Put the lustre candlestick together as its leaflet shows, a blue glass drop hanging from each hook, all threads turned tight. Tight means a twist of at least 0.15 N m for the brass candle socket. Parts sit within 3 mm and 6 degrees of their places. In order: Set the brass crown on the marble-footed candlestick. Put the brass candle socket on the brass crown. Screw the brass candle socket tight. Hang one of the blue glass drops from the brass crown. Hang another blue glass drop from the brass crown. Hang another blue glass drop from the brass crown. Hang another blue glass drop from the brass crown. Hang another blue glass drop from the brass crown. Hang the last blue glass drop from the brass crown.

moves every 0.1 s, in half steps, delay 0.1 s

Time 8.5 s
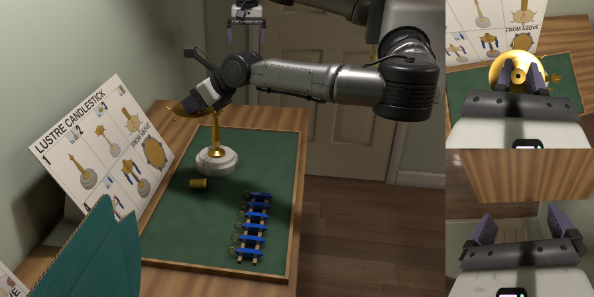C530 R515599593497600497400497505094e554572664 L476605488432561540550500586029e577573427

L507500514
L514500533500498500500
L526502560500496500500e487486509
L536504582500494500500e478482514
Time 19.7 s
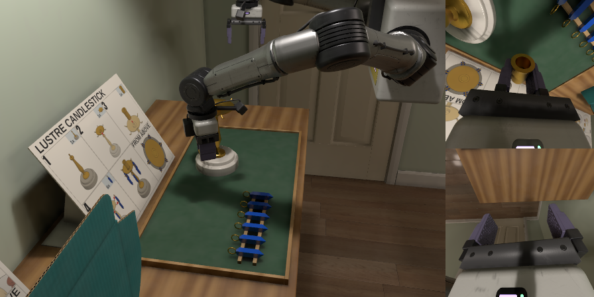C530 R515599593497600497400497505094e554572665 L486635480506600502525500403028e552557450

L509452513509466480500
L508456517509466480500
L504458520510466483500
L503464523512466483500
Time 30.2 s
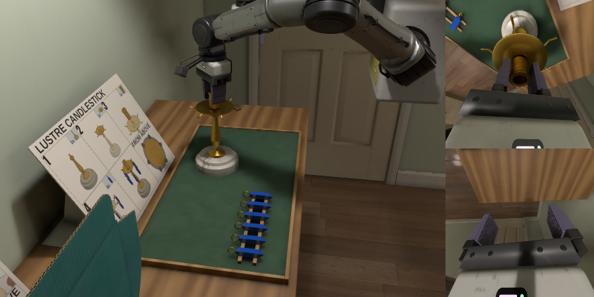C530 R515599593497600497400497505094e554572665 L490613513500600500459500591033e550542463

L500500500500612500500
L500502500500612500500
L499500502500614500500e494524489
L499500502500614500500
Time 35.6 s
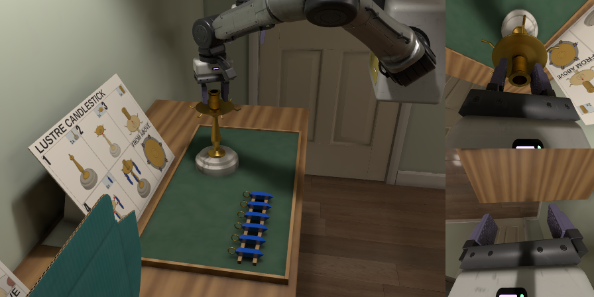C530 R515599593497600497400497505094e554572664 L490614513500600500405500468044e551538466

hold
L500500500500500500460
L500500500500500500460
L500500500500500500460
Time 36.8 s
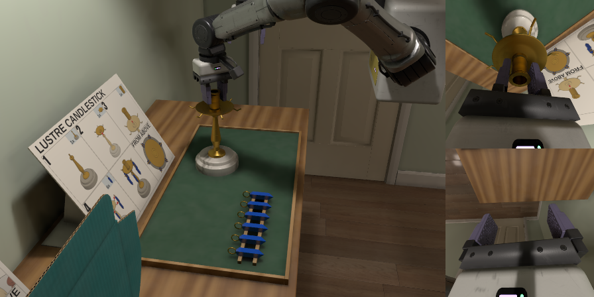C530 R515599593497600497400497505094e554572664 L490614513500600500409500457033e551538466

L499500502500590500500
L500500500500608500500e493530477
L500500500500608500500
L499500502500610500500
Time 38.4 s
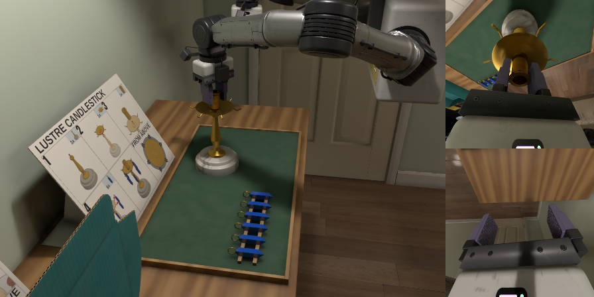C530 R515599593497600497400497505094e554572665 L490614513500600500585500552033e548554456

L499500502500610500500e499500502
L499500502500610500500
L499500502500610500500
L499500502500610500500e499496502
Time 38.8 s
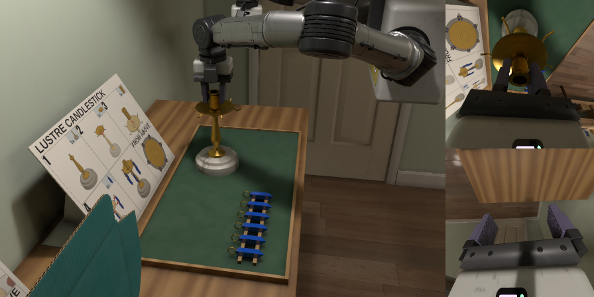C530 R515599593497600497400497505094e554572664 L490614513500600500597500475033e548554456

L499500502500610500500
L499500502500610500500
L499500502500608500500
L499500502500608500500e500492504
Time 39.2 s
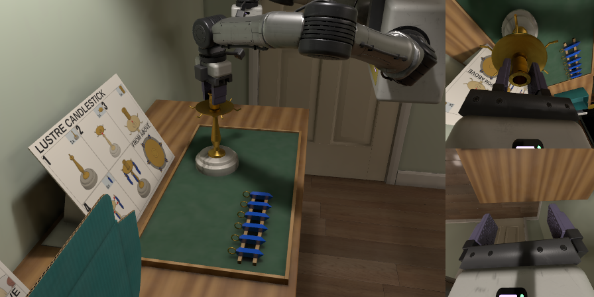C530 R515599593497600497400497505094e554572665 L490614513500600500549500413033e548555456

L499500502498610499500
L499500502498610499500
L500500500500602500511
L500500500500564500500
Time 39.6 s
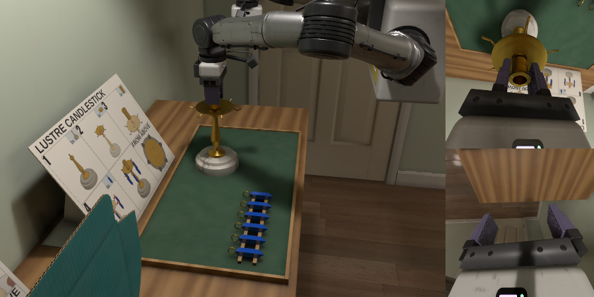C530 R515599593497600497400497505094e554572665 L490614513500600500481500402033e547554456

L500500500500524500500
hold
hold
hold
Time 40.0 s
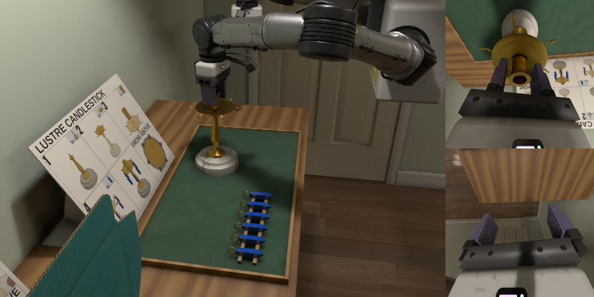C530 R515599593497600497400497505094e554572665 L490614513500600500454500411044e547555456

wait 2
L500500500500456500500
L500500500500412500500e500494504
L499500502500392500500
L500500500500390500500
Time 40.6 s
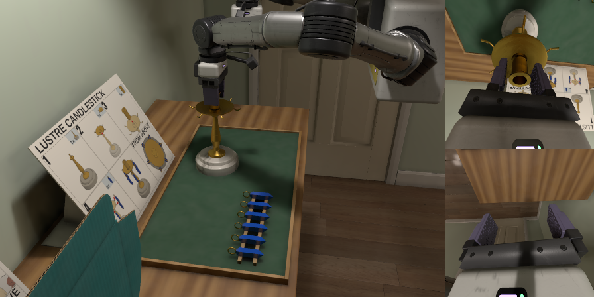C530 R515599593497600497400497505094e554572665 L490614513500600500483500401044e548554456

L500498500500390500500
L500500500500390500500e503484508
L500500500500390500500
L500500500500390500500
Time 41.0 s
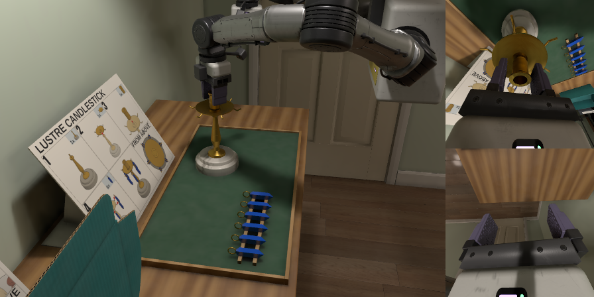C530 R515599593497600497400497505094e554572664 L490614513500600500559500420044e548551458

L500498500500390500500
L500500500500392500500e504480511
L500500500500392500500
L500500500500392500500
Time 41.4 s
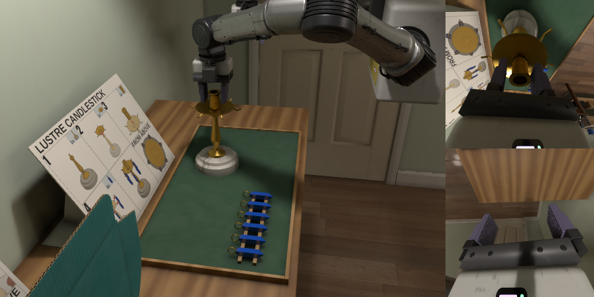C530 R515599593497600497400497505094e554572664 L490614513500600500597500478044e549546461

L500498500499390502500
L500500500499390502500e503482512
L500500500500390500500e502498501
L500502500500392500500e500500500
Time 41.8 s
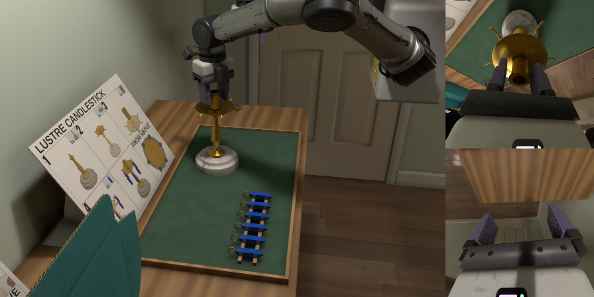C530 R515599593497600497400497505094e554572664 L490614513500600500578500563044e550541464

L500500500500392500500e501502498
L500498500500390500500e502498501
L500500500500390500500e501502498
L500500500500392500500e500504496
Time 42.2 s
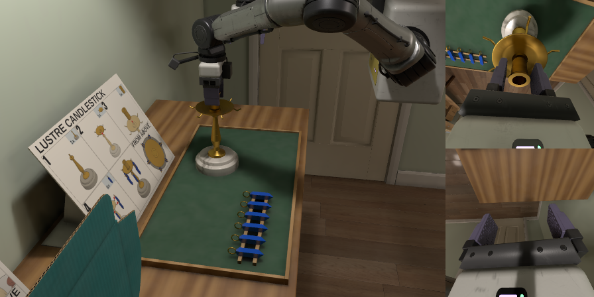C530 R515599593497600497400497505094e554572664 L490614513500600500509500600044e550541464

L500502500500392500500e499502497
L500500500500390500500e500500500
L500500500500390500500e500498500
L500500500500390500500e500500500
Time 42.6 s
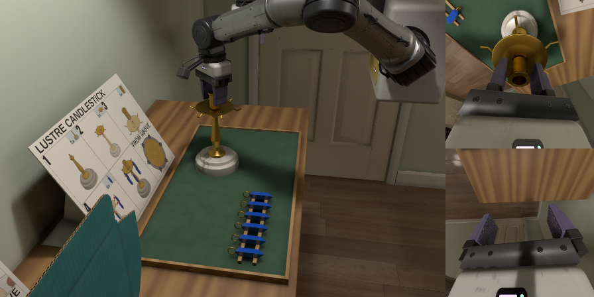C530 R515599593497600497400497505094e554572664 L490614513500600500443500582044e550542464

L500500500500392500500e500500500
L500500500500390500500
L500500500500390500500e504476520
L500500500500398500500
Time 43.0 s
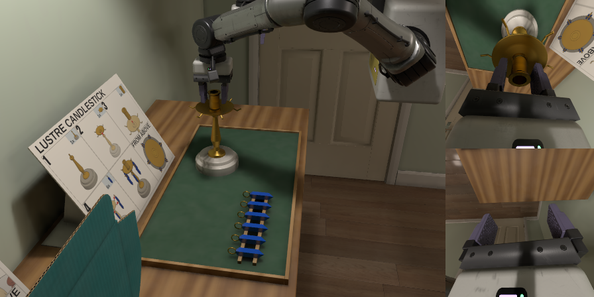C530 R515599593497600497400497505094e554572665 L490614513500600500400500506044e550541464

L500498500500436500500
hold
L500500500
L500500500500500500460
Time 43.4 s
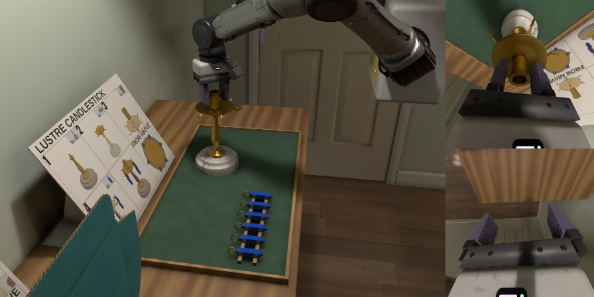C530 R515599593497600497400497505094e554572664 L490614513500600500409500458044e551537468

L500500500500500500460
L500500500500500500460
L500500500500500500462
hold
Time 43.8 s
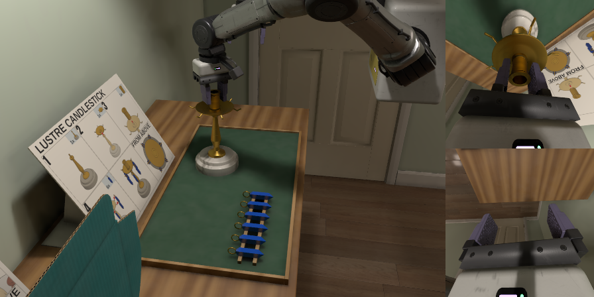C530 R515599593497600497400497505094e554572664 L490614513500600500409500458034e551537468

hold
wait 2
L500500500500544500500e496516485
L500500500500590500500
L500500500500608500500
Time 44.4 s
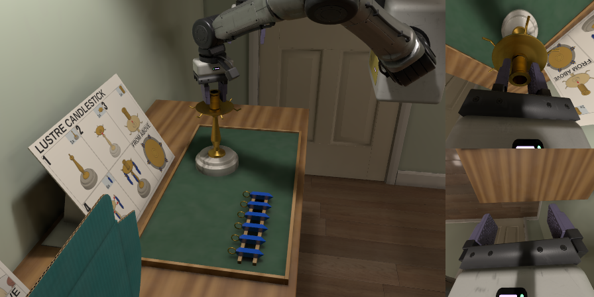C530 R515599593497600497400497505094e554572664 L490614513500600500402500478034e551538467

L500500500500608500500e495530478
L500500500500608500500
L500500500500608500500
L500500500500610500500e496526485
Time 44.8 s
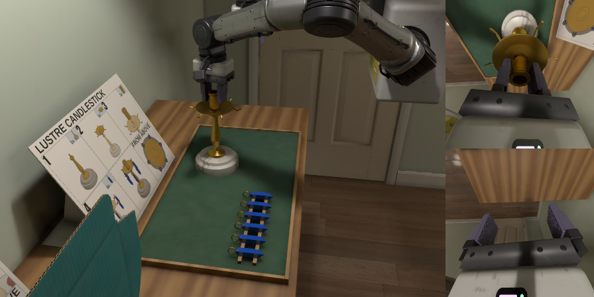C530 R515599593497600497400497505094e554572665 L490614513500600500416500555034e549544462

L500500500500610500500
L500500500500610500500
L497500501500608500500e494522489
L497500501500610500500
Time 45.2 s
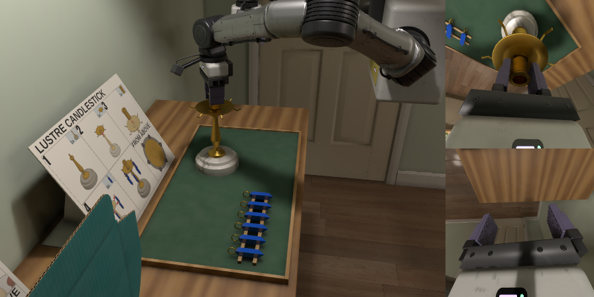C530 R515599593497600497400497505094e554572664 L490614513500600500481500598034e549548459

L497500501500610500500
L499500502500608500500e495522491
L499500502500608500500
L499500502500610500500
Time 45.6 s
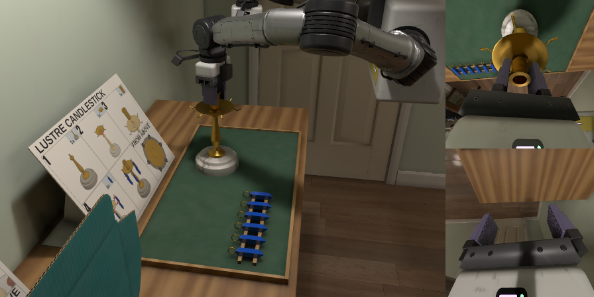C530 R515599593497600497400497505094e554572664 L490614513500600500549500587034e548553457

L499500502500610500500e498496504
L499500502500610500500
L499500502500608500500
L499500502500610500500e499500502
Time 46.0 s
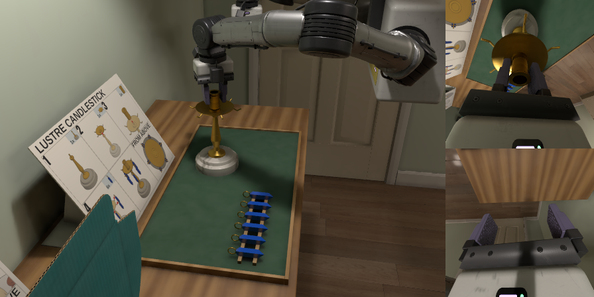C530 R515599593497600497400497505094e554572665 L490614513500600500599500515034e548554456

L499500502500608500500
L499500502500608500500
L499500502500608500500e501494503
L499500502500610500500
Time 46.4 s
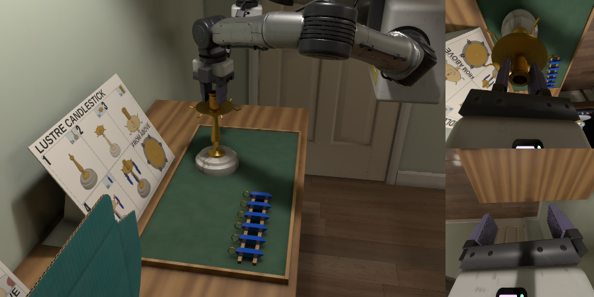C530 R515599593497600497400497505094e554572665 L490614513500600500586500448034e547555456

L501500503500610500500
L501500503500610500500e500500500
L501500503500610500500
L501500503500608500500
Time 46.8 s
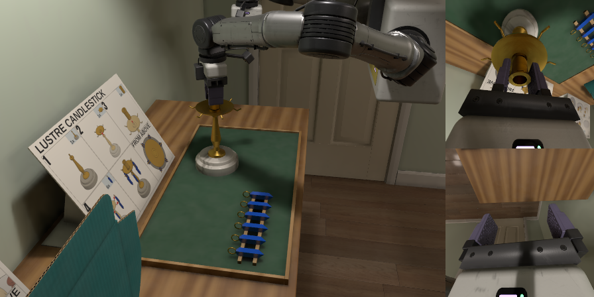C530 R515599593497600497400497505094e554572665 L490614513500600500512500401034e548554456

L500500500500600500511
L500500500500564500500
L500500500500524500500
hold
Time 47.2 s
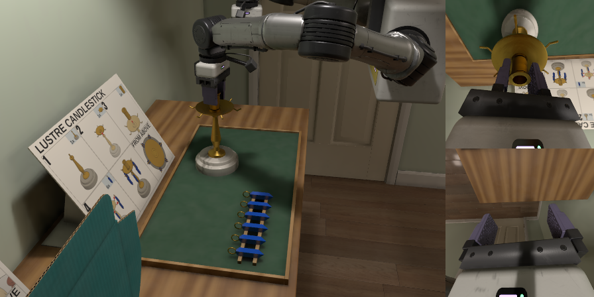C530 R515599593497600497400497505094e554572665 L490614513500600500456500410034e547556456

hold
hold
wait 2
L500500500500456500500
L500500500500412500500
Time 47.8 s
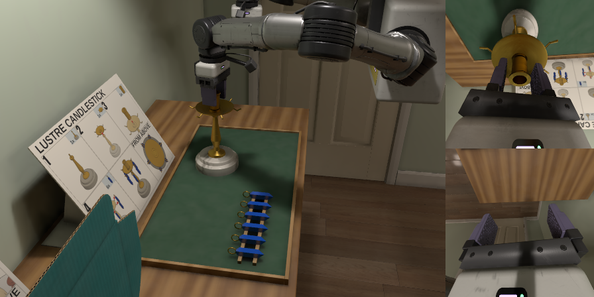C530 R515599593497600497400497505094e554572665 L490614513500600500456500410045e547556456

L500500500500394500500
L500500500500392500500e503484508
L500500500500390500500
L500498500500390500500
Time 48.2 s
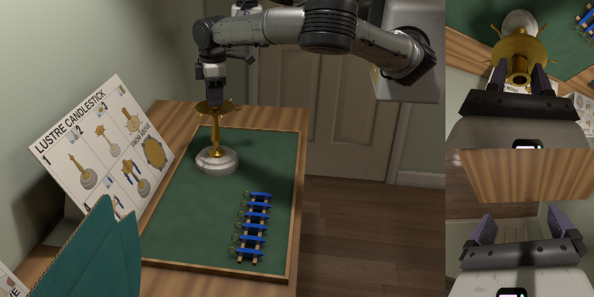C530 R515599593497600497400497505094e554572665 L490614513500600500524500403045e548552457

L500500500500392500500e502482510
L500500500500390500500
L502500501500392500500
L500498500500392500500
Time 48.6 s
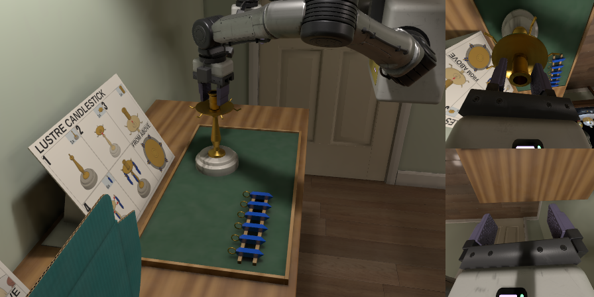C530 R515599593497600497400497505094e554572664 L490614513500600500587500451045e548548460

L500500500500392500500e503480512
L500500500500392500500
L500500500500390500500
L500500500499390502500e503490508
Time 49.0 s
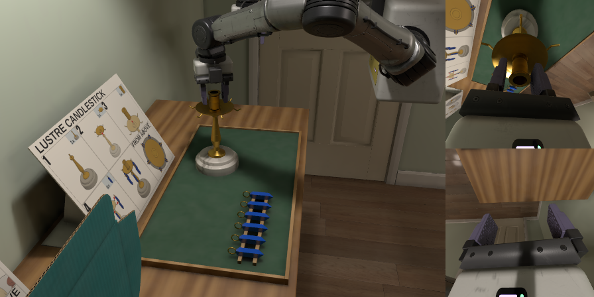C530 R515599593497600497400497505094e554572665 L490614513501600500596499527045e549543463

L500500500499390502500e502498501
L500500500500392500500e499504497
L500498500500392500500e498502499
L500500500500392500500e500506496
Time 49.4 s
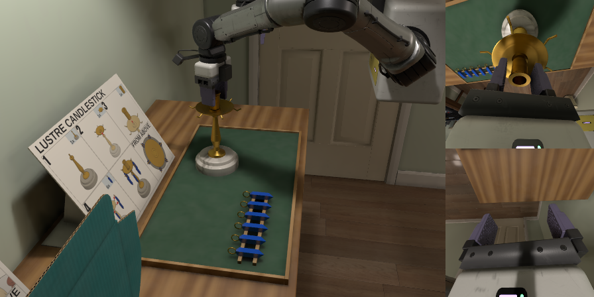C530 R515599593497600497400497505094e554572664 L490614513500600500547500588045e550541464

L500500500500390500500e500500500
L500502500500390500500e501502498
L500500500500392500500e500498500
L500500500500392500500e501502498
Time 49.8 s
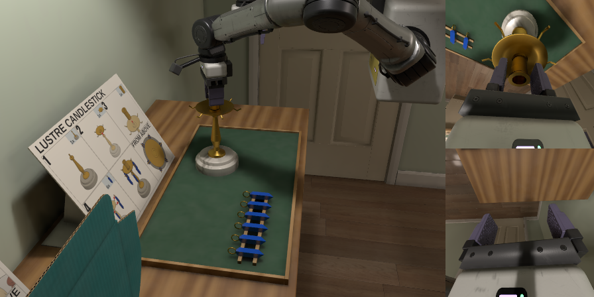C530 R515599593497600497400497505094e554572664 L490614513500600500469500595045e550542464

L500498500500392500500e501496503
L500502500500390500500e500500500
L500500500500390500500e499498502
L500500500500390500500e499502497
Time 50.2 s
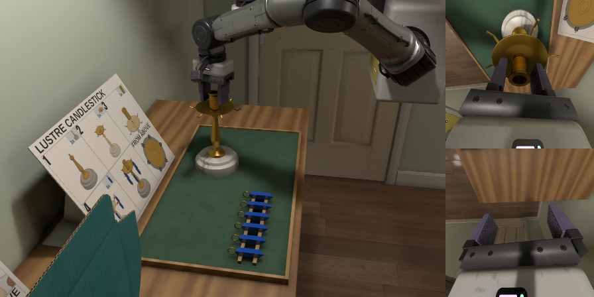C530 R515599593497600497400497505094e554572664 L490614513500600500410500544045e550542464

L500500500500392500500
L500500500500398500500e502484514
L500500500500436500500
L500500500500476500500
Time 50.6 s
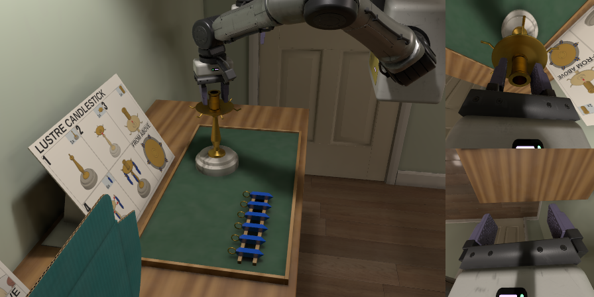C530 R515599593497600497400497505094e554572665 L490614513500600500405500468045e550540465

hold
L500500500500500500460
L500500500500500500460
L500500500500500500460
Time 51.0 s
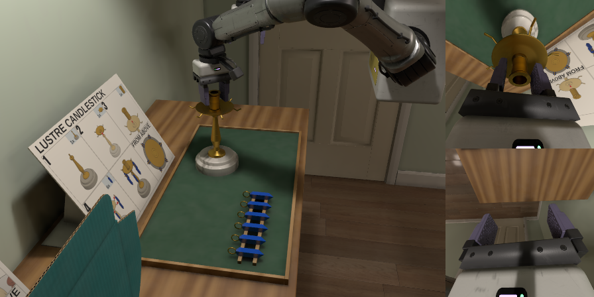C530 R515599593497600497400497505094e554572664 L490614513500600500409500458045e550539466

L500500500500502500461
hold
L500500500500500500500
hold
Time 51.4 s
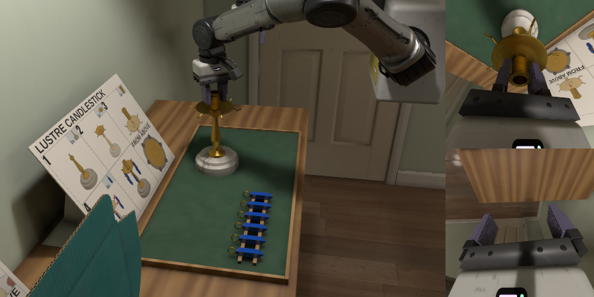C530 R515599593497600497400497505094e554572664 L490614513500600500409500458033e550539465

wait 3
L500500500500544500500
L500500500500590500500
L500500500500608500500e495530478
L500500500500610500500
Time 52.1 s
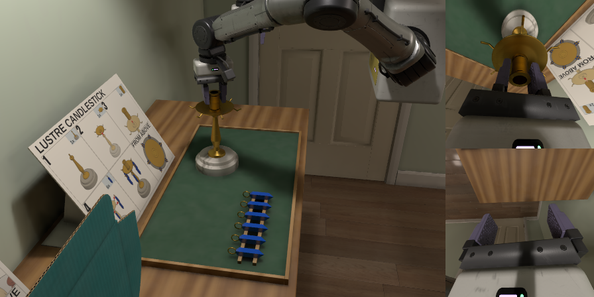C530 R515599593497600497400497505094e554572664 L490614513500600500401500489033e550541464

L500500500500610500500
L500500500500608500500e496524485
L500500500500608500500
L498500499500610500500
